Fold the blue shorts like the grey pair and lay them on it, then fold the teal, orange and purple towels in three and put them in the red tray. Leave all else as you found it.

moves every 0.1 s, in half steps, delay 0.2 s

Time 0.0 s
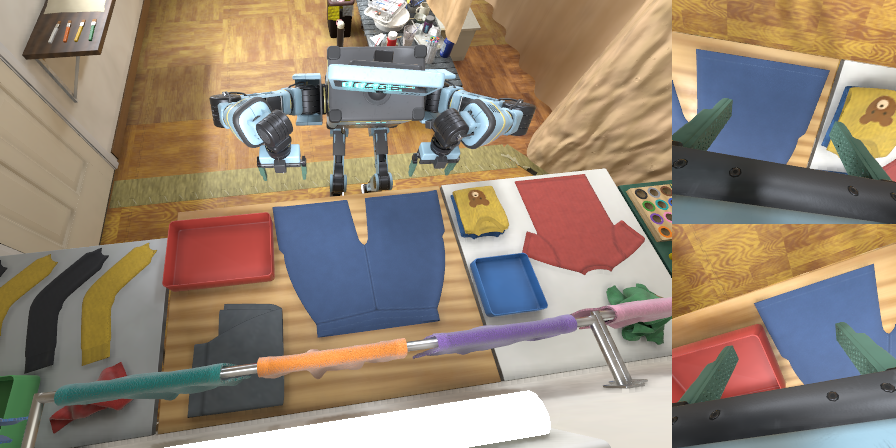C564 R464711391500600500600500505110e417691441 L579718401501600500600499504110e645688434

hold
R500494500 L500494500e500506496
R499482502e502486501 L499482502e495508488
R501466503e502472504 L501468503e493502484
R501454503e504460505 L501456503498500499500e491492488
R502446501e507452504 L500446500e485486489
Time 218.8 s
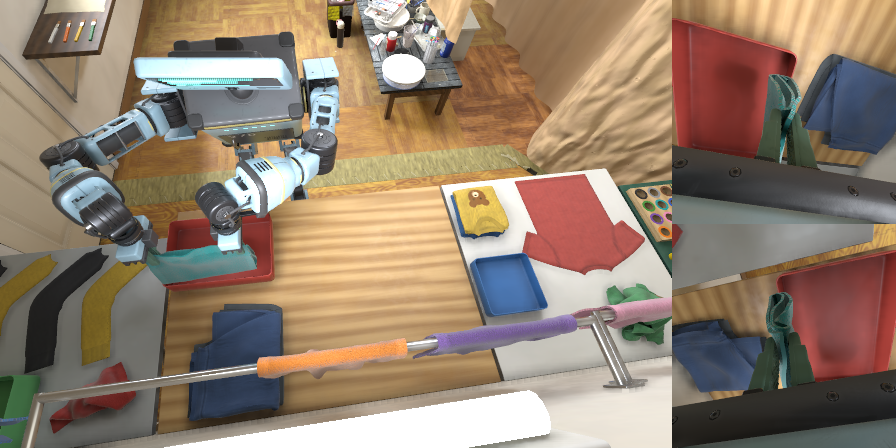C564 R382708321502599489486511598012e327677377 L437708329501600490514490402008e491673386

R498546499 L499544497
R500548500500500500500e488516505 L501546498
R501546503498500499500 L501548503
R499544506498500499500 L499548506498500499500e515516497
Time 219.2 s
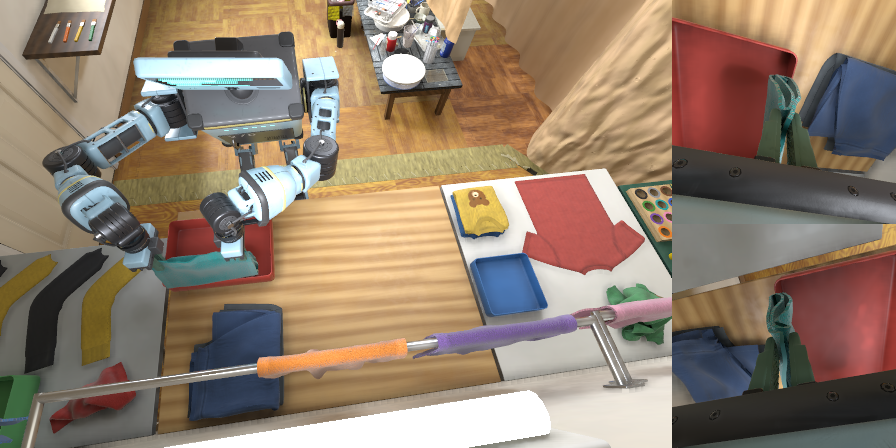C564 R382717321501599490487510599012e326681377 L437717328501599489513489401008e492678385

R498540508498500499500 L499540509e518514497
R497532512496500500500 L499532513497500498500
R497526526496500500500 L497524526496500500500
R495520536494500499500 L495520536494500499500
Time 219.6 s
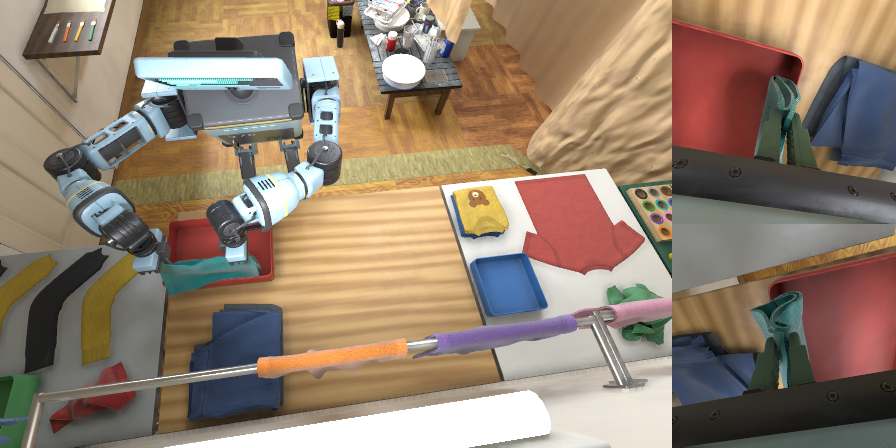C564 R382727322502599489487512598012e323685378 L436727329502599488513488402009e495682384

R494516543494500499500 L494518543494500499500
R495516545496500500500 L495518545496502500500
R494520543496500500500 L494520543496500500500
R494524538 L494524538
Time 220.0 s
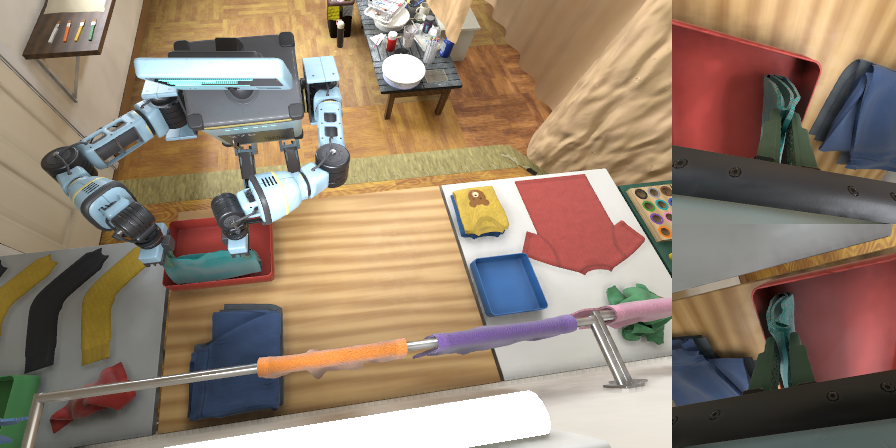C564 R381732329502599484487516598012e317687382 L435732336502599484513484402009e501685384

R495526536498500499500 L495526536498500499500e515506502
R495528536498500499500 L495526536498502499500e511500502
R495528536497500501500 L495526536498500499500e511504502
R494528534497500501500 L494528534498500499500e507516500
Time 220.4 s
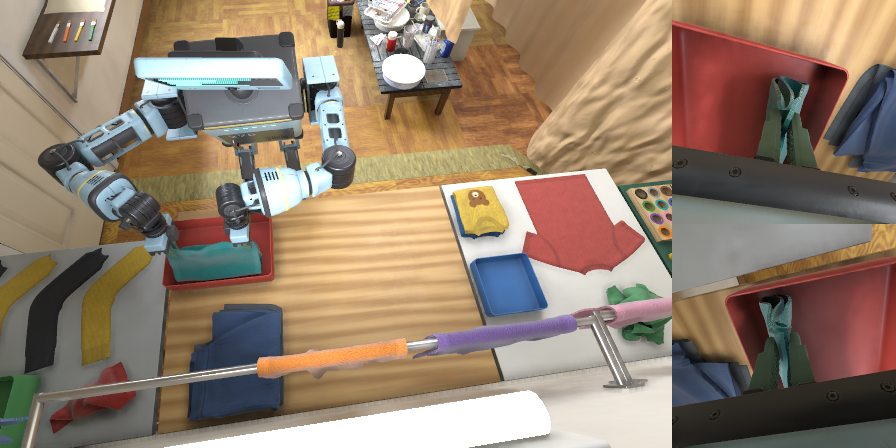C564 R379737337503598481487519597012e311690386 L434737344502598481513481403009e505687384

R495532532 L495532532e507518500
R496530530 L496532530
R496532530 L496534530
R496536530 L497534529
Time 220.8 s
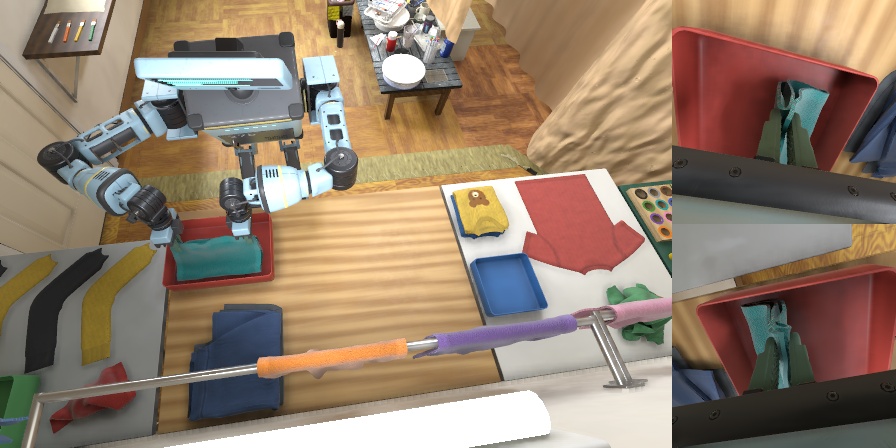C564 R378743345502598480487521597012e308692390 L433743352503598480513480403009e506689384

R497536526503500499500e489506512 L497534526502500501500
R497534521 L496534523
R497530517503500499500 L497532517503500499500
R497528514504500500500 L498528515504500500500
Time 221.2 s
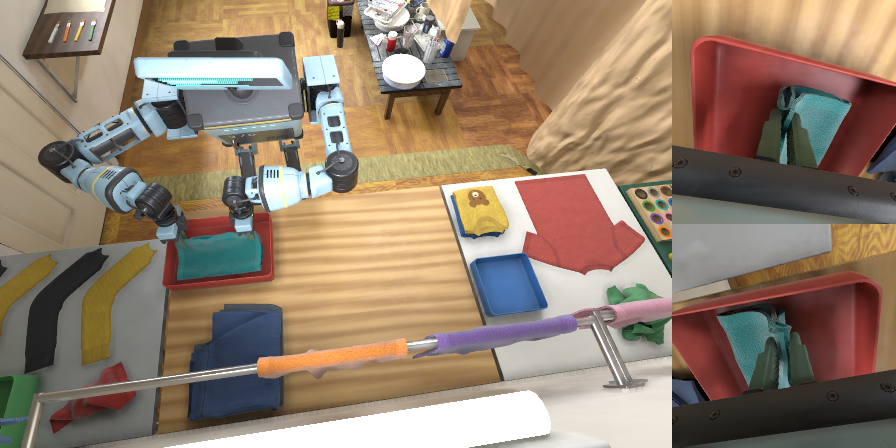C564 R378750351503598480487520597012e305695393 L432750358503598480513480403009e507693384

R498524511 L498524511504500500500
R499522509503500502500 L499522509504500500500
R499516506 L499518506
R498512503503500499500 L500512504502500501500
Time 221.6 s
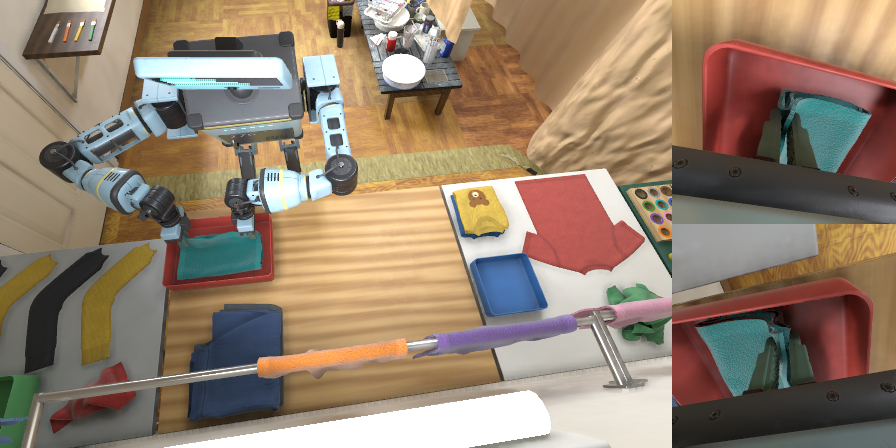C564 R377756354503598482487518598012e304697394 L432756361502598483513483402009e507697384

L499506502
hold
R500500500
hold
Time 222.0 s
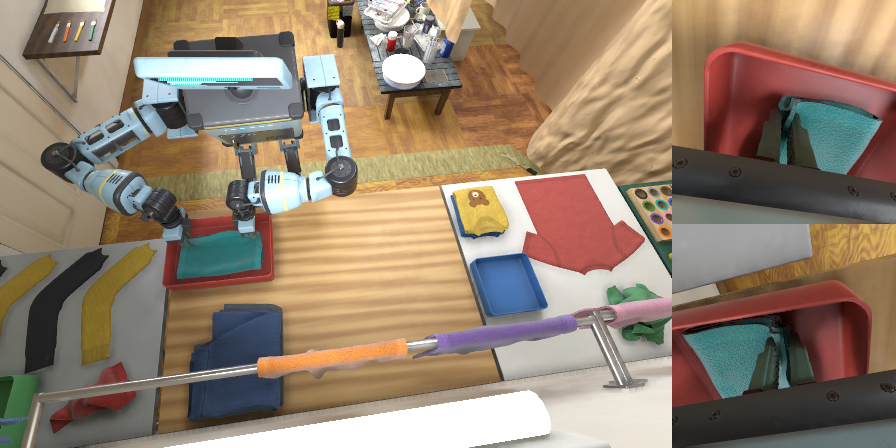C564 R377759355503599484488516598012e304698394 L432759362502599484513484402008e507698384

hold
R500500500502500501500 L502502501503500499506
R501500503504500500510 L501500503504500500510
R501500503506500501504 L500500504506500501507
R500498504508500502507 L499498506509500501508
R499498506511500502500 L499498509511500502500
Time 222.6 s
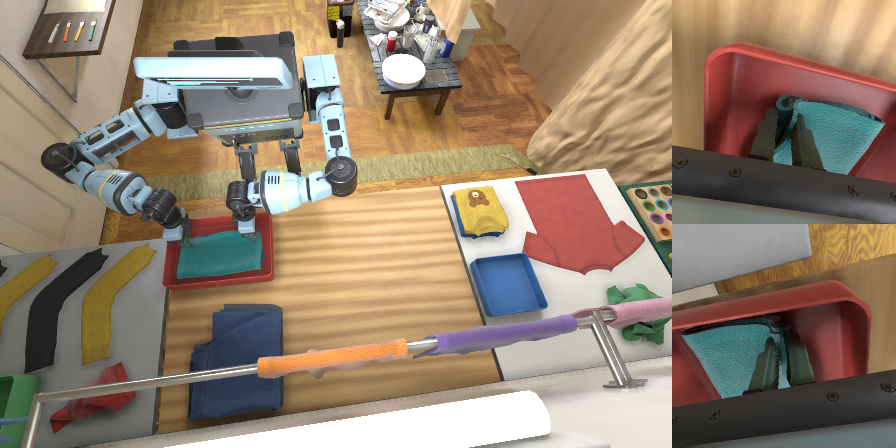C564 R377759355502599486488515598020e305698393 L432759363502599486513486402019e507699384

R499498509511500502520 L498498511511500502519
R498500511511498502500 L498500511509500501500
R498500511511500502500 L497500512509500501500
R499500509509500501500 L498500511509500501500
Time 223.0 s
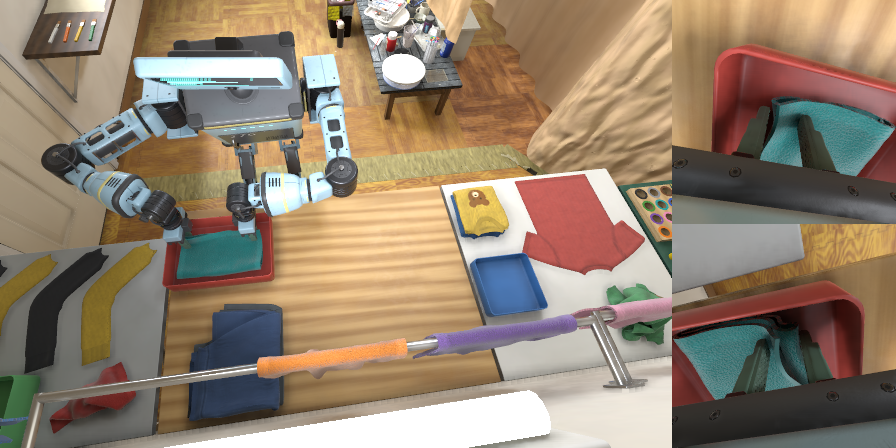C564 R377759357501600493487508599038e306697392 L432758364501600493513493401038e507699384

R500500507506500501500 L499500506508500502500
R500500504504500500500
R500500500503500499503 L500502500502500501503
hold
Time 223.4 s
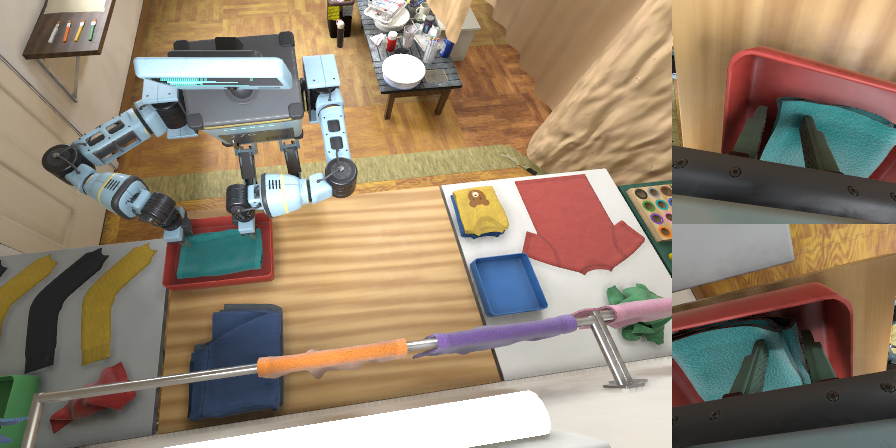C564 R377759359500600499487501599038e306697391 L431758367500600499513499401038e507700384

L500500500
hold
hold
hold
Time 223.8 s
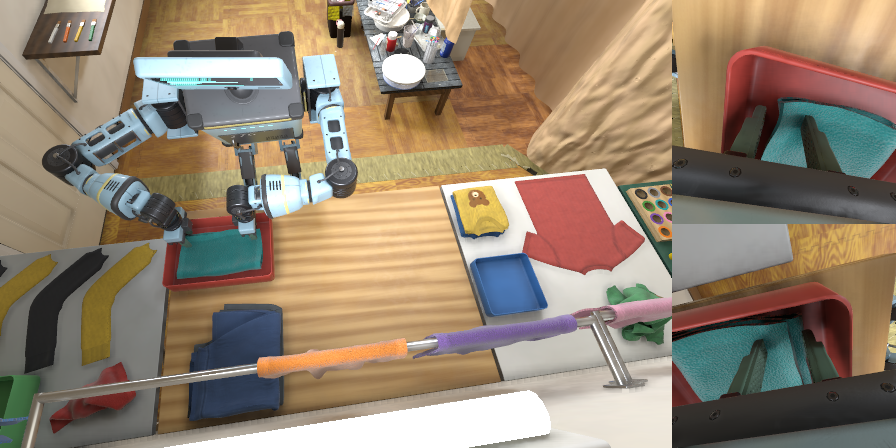C564 R377759359501600500487500599041e306697391 L431759367500600500513500401041e507701385

hold
R499492502 L500492500
R499482502 L500480500
R498470499 L500470500e497476498
R499464497 L500464500
R500458500499500502500 L499458497
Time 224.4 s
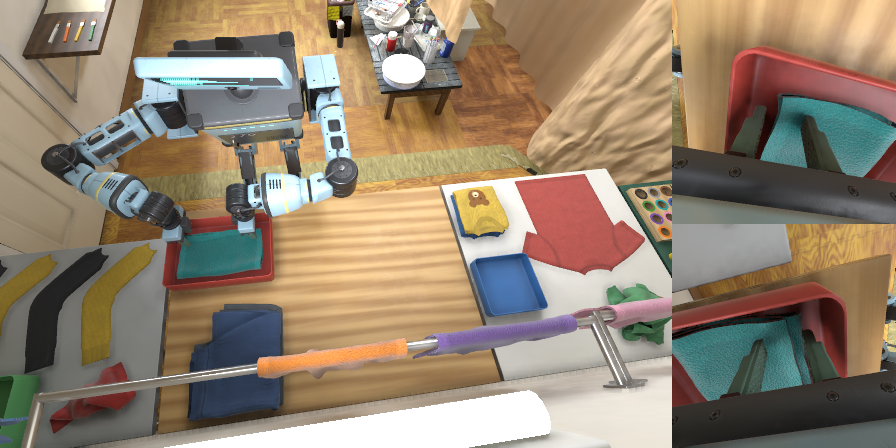C564 R376756359501600500487500599041e306697392 L431756367500600500513500401041e507700384

R500452500e497476501 L499452497
R501446498498500499500e499474502 L499446497498500499500
R501444498498500499500e499476502 L500444496
R502444497496500500500 L502444492496500500500
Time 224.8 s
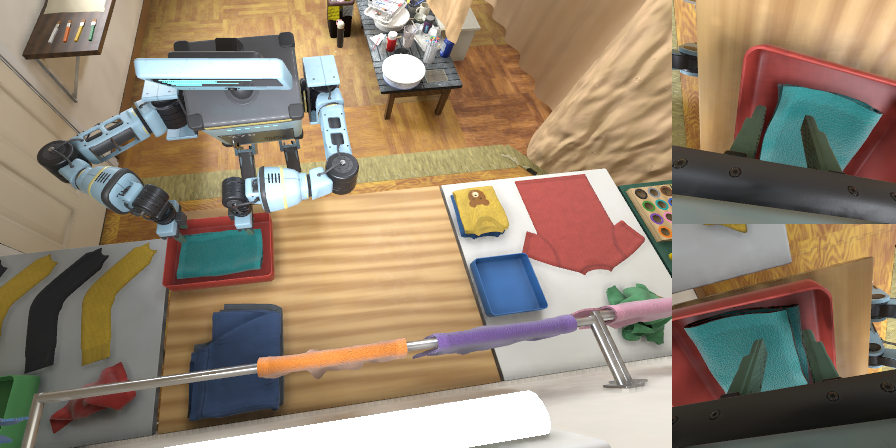C564 R376746359500600499487501599041e306693392 L431746366500600500513500401041e507694384

R505448491491500499505 L506448490491500499505
R512448486485500498500 L512448486485500498500
R518450480479498497509 L517450482477500496508
R526454475471498497500 L525454477471498495500
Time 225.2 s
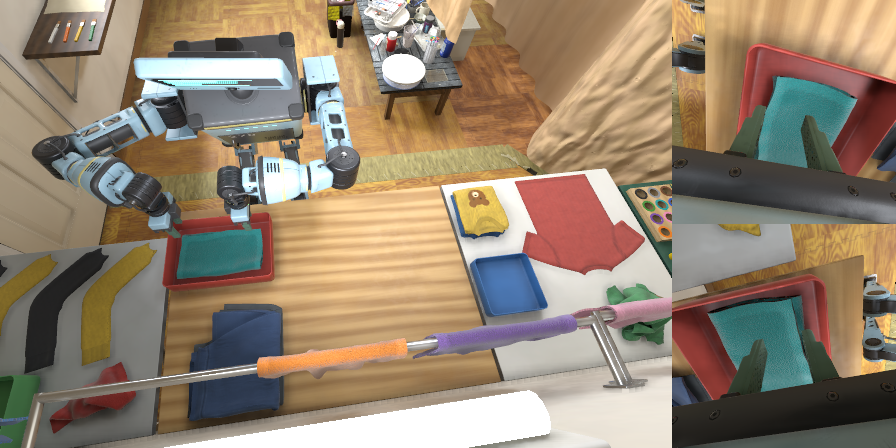C564 R377735357501600494487506599045e306689392 L432734364500600494513494401046e507688385

R529458473465500496504 L528456475466498494504e527458513
R533460471462500494500 L532460472464500495500e530460515
R534462469462498494503 L533464471464500495503e530466515
R534466469465498493500 L532468472464498495500
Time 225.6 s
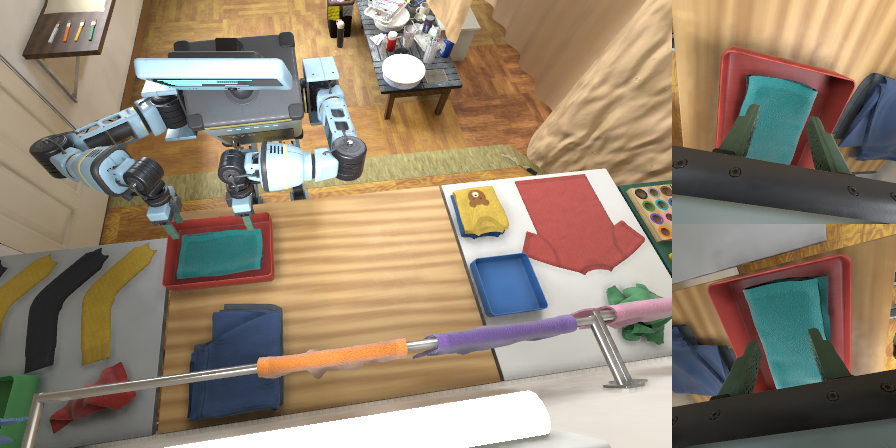C564 R383725352504596472487528595054e308685391 L437725359504596472513472405053e511679387

R534470469466500494500 L532472472466498494503
R534476469468500495500 L532476472469500494500
R534476469470498496505 L531474470471500495500
R536476470470498496500 L532476468470498496500
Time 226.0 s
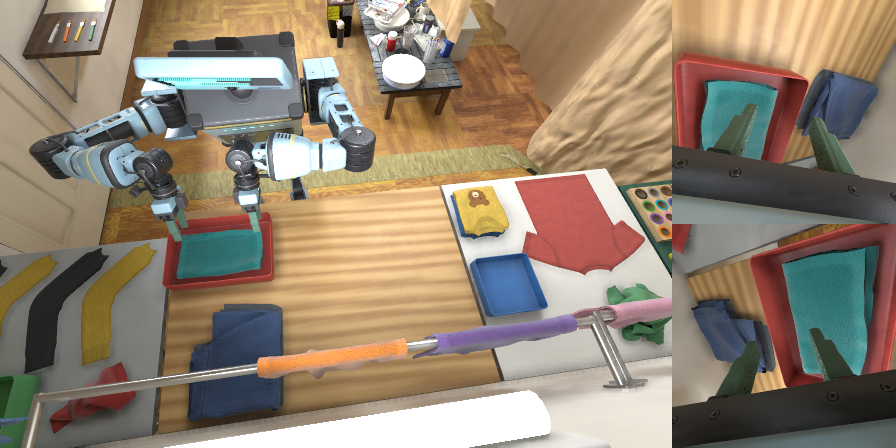C564 R390718345508585448488553584057e310683388 L445718353508585448513448416059e517673390

R537476468471500495503e522490482 L534478469470498496505
R539478465471500495500 L537478468471500495500
R539480465470500496500 L538478466471500495500
R539482465470498496500 L536480465469498494500
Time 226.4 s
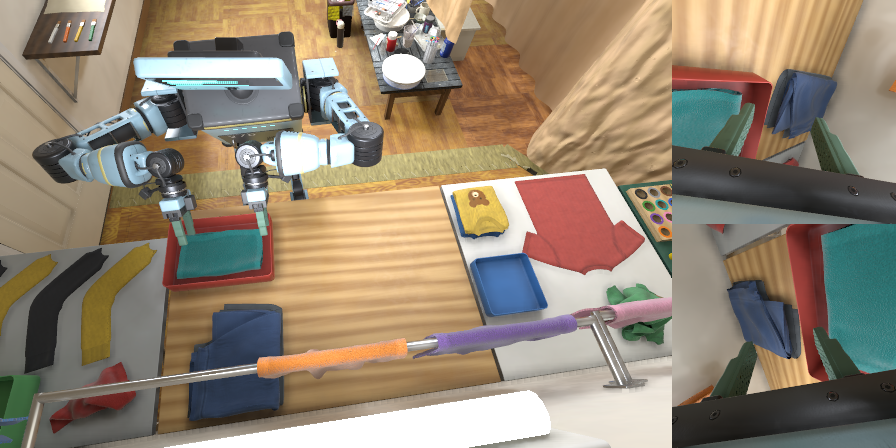C564 R398713338511571431490570571065e315682384 L452713346510571431511430430064e522671392

R539482465471498495505 L535482467469498494505e523492513
R538482466471500495500 L535484467471500495500
R537484468470500496500 L535484467470500496503
R537488468468500495500 L535488467470498496500
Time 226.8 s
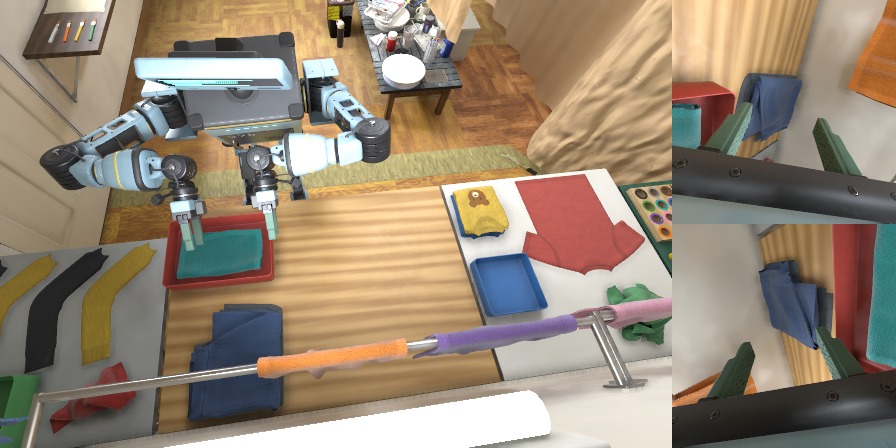C564 R407709330514554417492584553070e321683379 L459708339514553417508415447069e528670395

R536490470469500494504 L533490471471498495500
R533492471471500495500 L530492471471500495500
R532490472470498496500e528512484 L529492473471500495500e511510504
R531492474470498496500e527512485 L529494473471500495500
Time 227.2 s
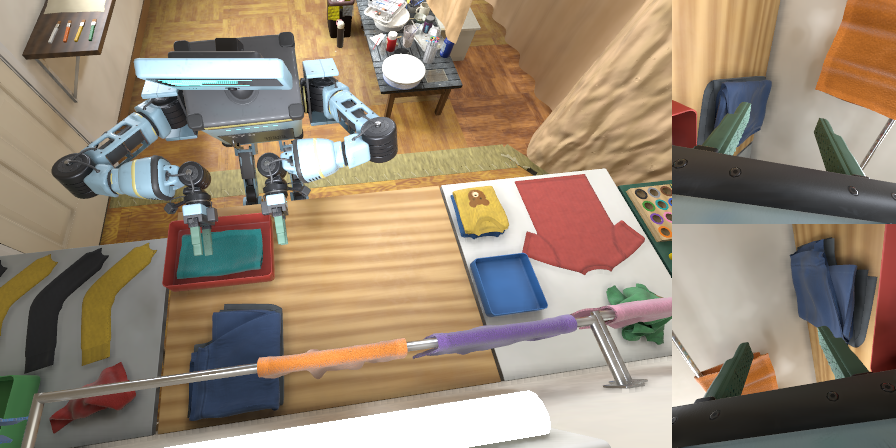C564 R414706324515533407495594533074e328686375 L467706332516533407505406467072e533672397

R528492475471500495500 L528494475471500495504
R526496478472500496500 L526496478472500496500
R524496482474500497503 L523494481474500497500
R521496484477500496500 L519496483477500496500
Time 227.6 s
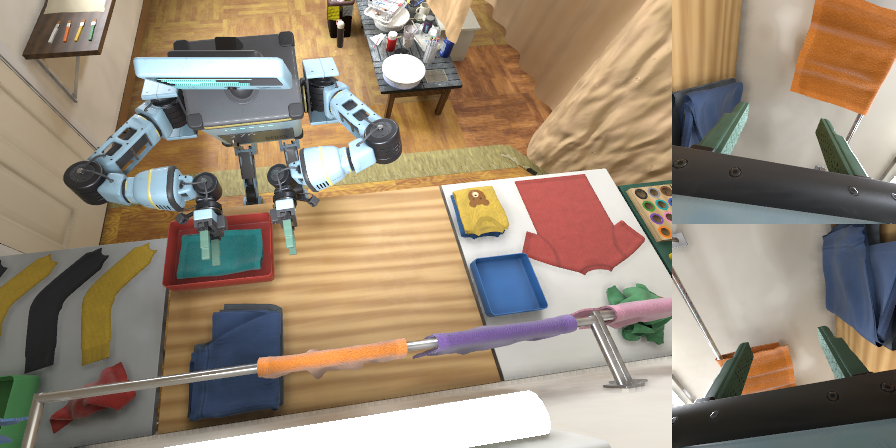C564 R421704318516512402498599512074e334689371 L473705327516512402502401488076e536675398

R518496485481500496500 L516498484480500495500
R514498487485500498500 L514498487483500497500
R511498488485500498500 L512498491488500497500
R509500492488500497500 L509500492489500498500
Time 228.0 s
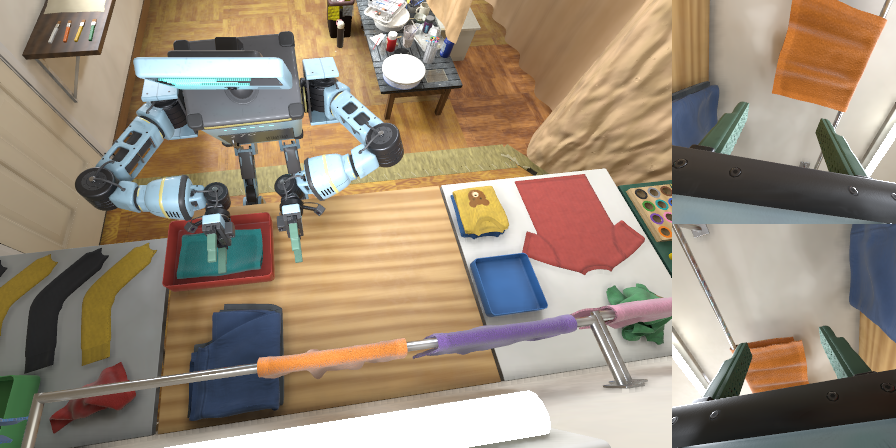C564 R425704315516496401501600496077e339693369 L477704323516495401499400505076e537679398

R507502495492500498500 L506500494491500499500
L504500498
hold
hold
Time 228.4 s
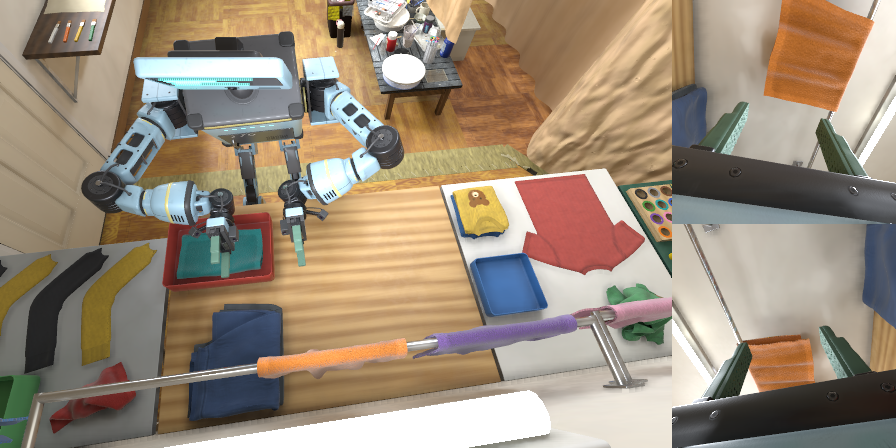C564 R427704313516488402502599488077e342696368 L478704322516488402498401512076e538681398

hold
B500501500
B503504500
B508508500
B514514501
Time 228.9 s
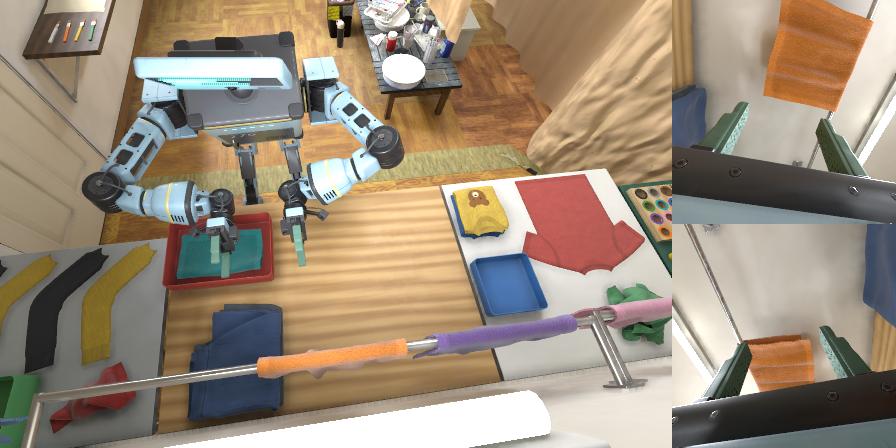C564 R427704313516488402502599488077e342696368 L479703322516488402498401512076e538681398

B519521501
R504500498 B524526501
B528530501
B531533501
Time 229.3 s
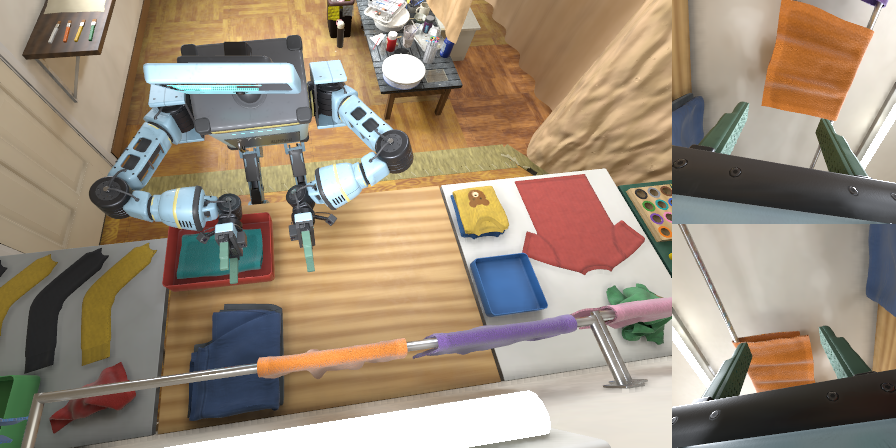C564 R435704308516488402502599488077e349696363 L487703316516488402498401512076e545681394

B533535501
B533535502
B533535502
B532534501
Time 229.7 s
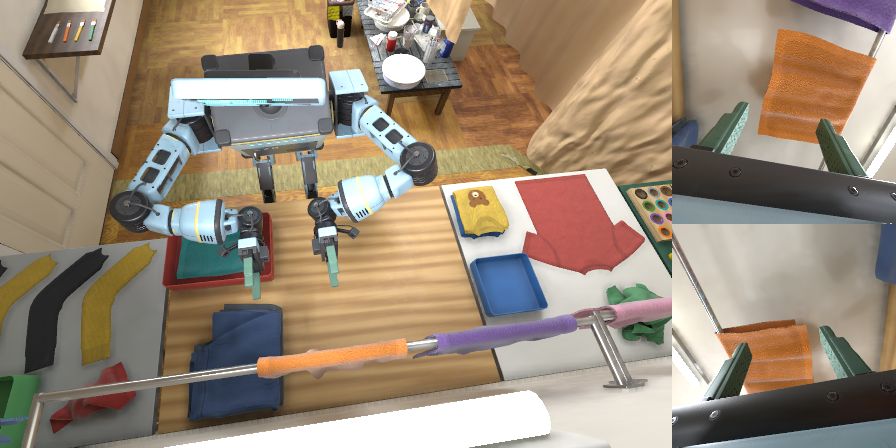C564 R453704297517488402502599488077e365696352 L504704305517488402498401512076e561681383

B530532501
B527529501
B523524501
B518519501
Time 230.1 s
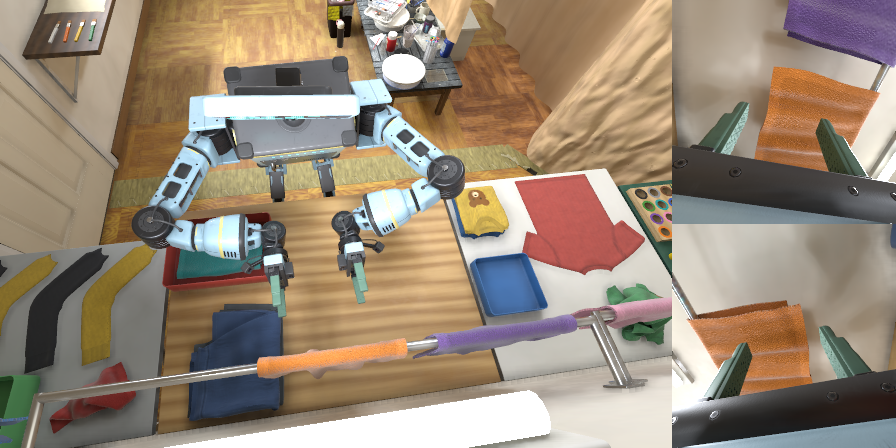C564 R470704286517488402502599488077e382696341 L521704295517488402498401512076e578681373

B512514501
B507508500
hold
hold
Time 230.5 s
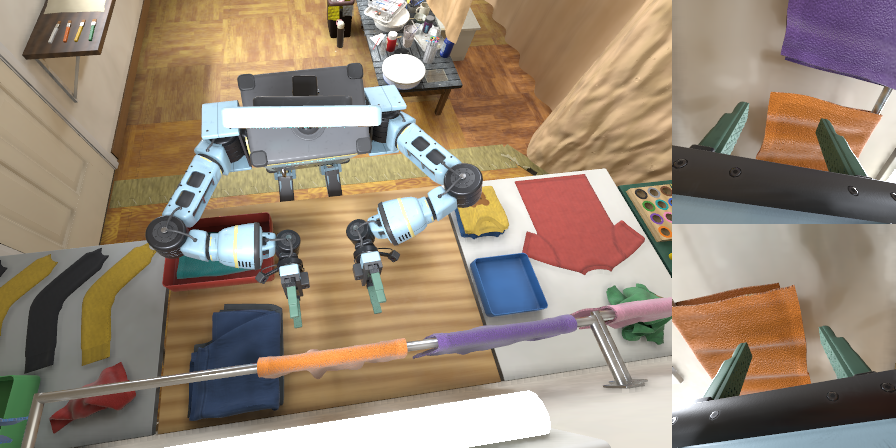C564 R479704280517488402502599488077e393696334 L530704289517488402498401512076e588681367

hold
hold
hold
hold
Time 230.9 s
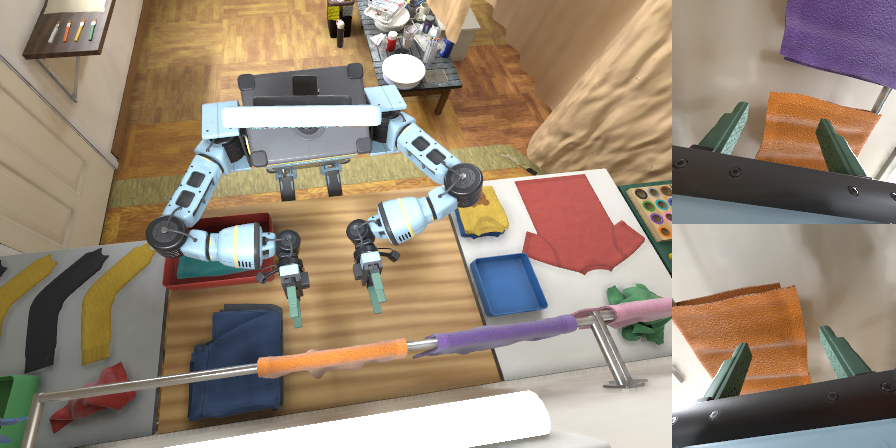C564 R479704280517488402502599488077e393696333 L530703289517488402498401512076e589681366

hold
R498502496496500500500 L498502496496500500500
R495504493489500498500 L494504490489500498500
R492508486483500497500 L491506483484500496500
R489508482481500496500 L490506481481500496500
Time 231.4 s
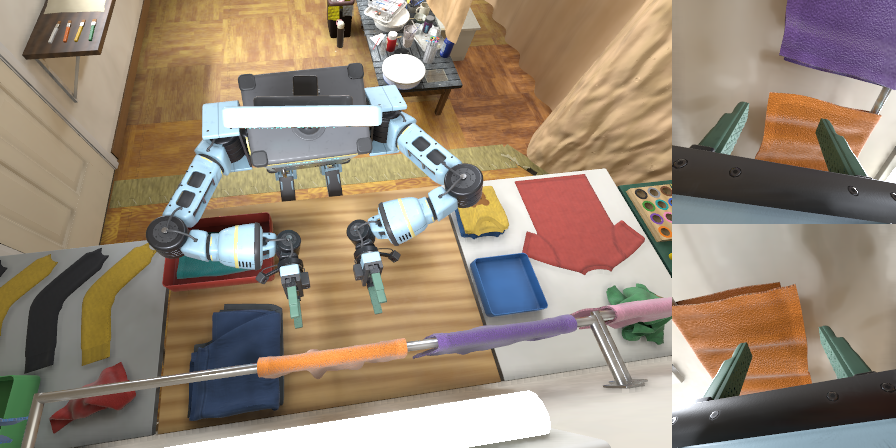C564 R479704280517487402502599487077e393696333 L530703289517487402498401513076e589681366

R488510481479500497500 L490506481479502497500
R488508484479502497500 L490508481479502497500
R488510484479502497500 L489508480480500495500
R489508482479500497500e505512499 L489506482480500495500e470518485
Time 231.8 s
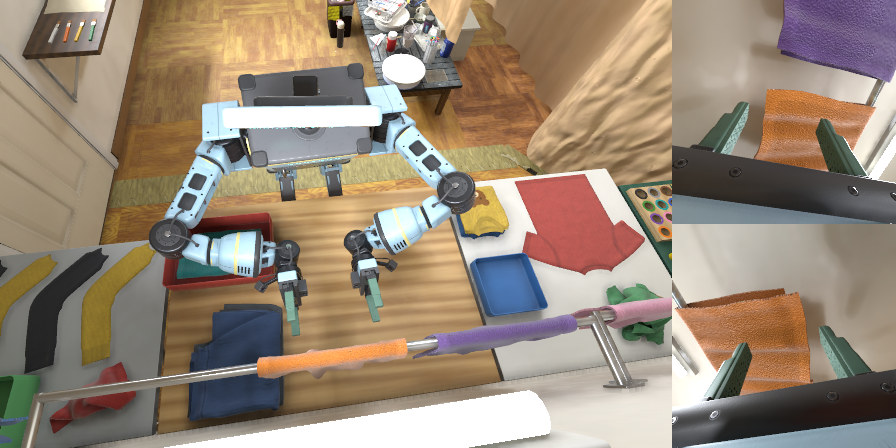C564 R477705276517473405505596473077e393700334 L528705285516473405496404526076e585686362

R490508485483500497500 L490506485481500496500e476516486
R493504492488500497500 L493504489488500497500e483514490
R498504496494500499500 L497502494494500499500e493508496
Le494496499
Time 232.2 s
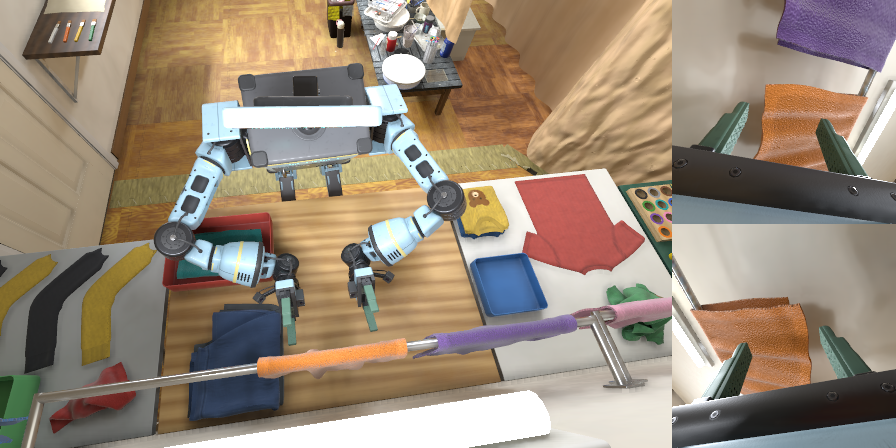C564 R475707273515459410507591459077e394704334 L526706281515459410493409541076e579691359

hold
hold
hold
hold
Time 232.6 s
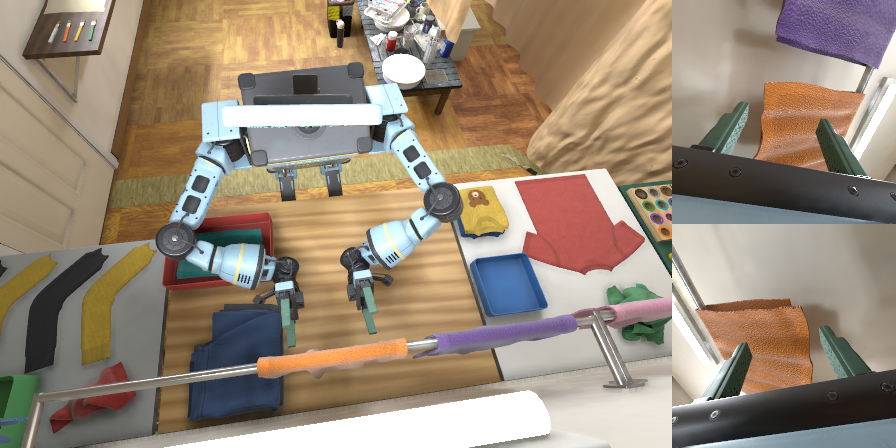C564 R474707272515456411507590457077e394704334 L525706280515456411493410543076e577691358

R500496496500500500503 L502496497500500500503
R501492491 L502492492500500500504
R503486483498500499500 L501488487
R503484479498500499505 L499486481497500501500
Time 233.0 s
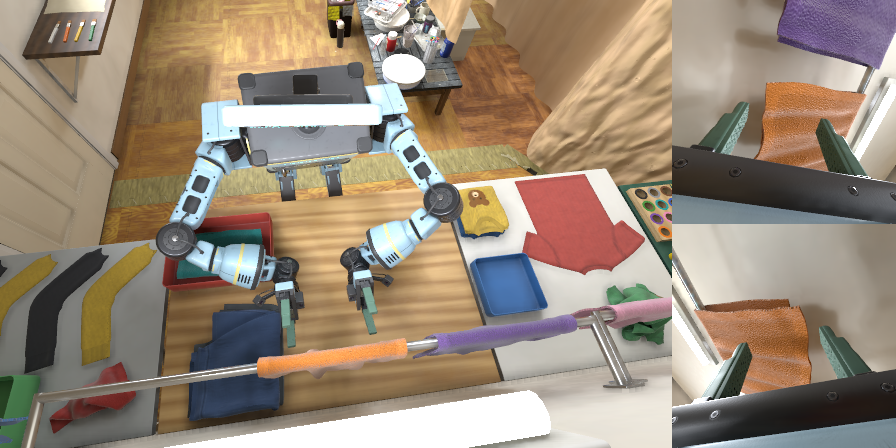C564 R474707272515456411507590457077e394704334 L525706280515456411493410543077e578691358

R503484474 L500484477
R503484474498500499507 L502484476498500499503
R506482473 L502484476
R507486472 L502486473
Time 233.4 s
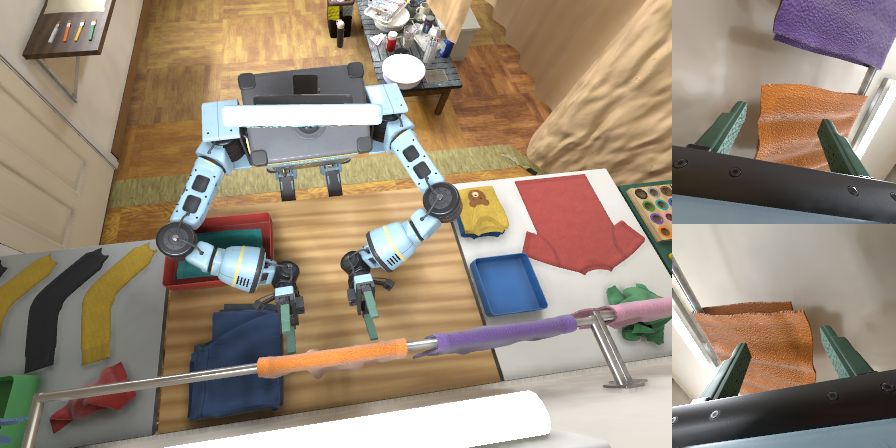C564 R475705268515456412508590456082e395703333 L525703276515455412493411544080e577690358

R506488469 L504488470
R504490465 L506490466
R504492465e515492495 L506492466e487496495
R505494468e515490495 L506494469e487496495
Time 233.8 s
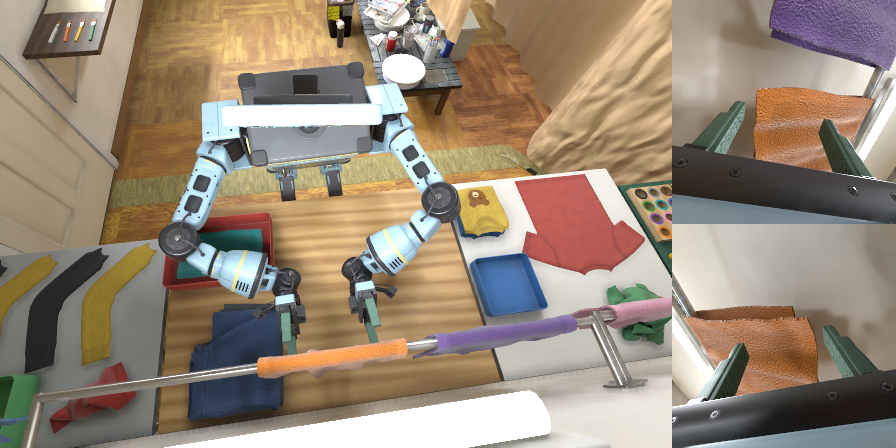C564 R476701261515455412508589455084e398702332 L526700270515455412492411545083e575690357

R504490477 L504490477
R503484488 L503484488
R502484497 L500484496
R500486500 L500486500
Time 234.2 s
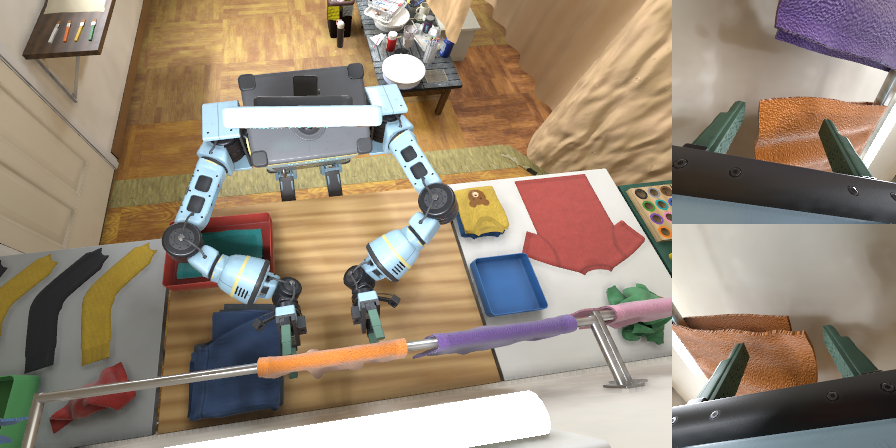C564 R477699255515455412508589455084e401700332 L527699264515455412492411545083e573689357

hold
R500498500
hold
hold
